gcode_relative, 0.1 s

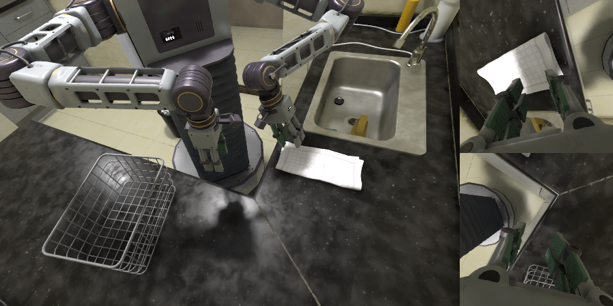R 550 -55 897, 0 1 -100, 87 -50 0, 49. L 529 192 826, 31 27 -91, -70 -58 -41, 42. Camera 950 -80 1408, -61 10 -78, 34 93 -14

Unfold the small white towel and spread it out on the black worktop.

T2 G91 G1 X3.8 Y5.5 Z5.3 A-0.1 B1.3 C-4.2 S50.3
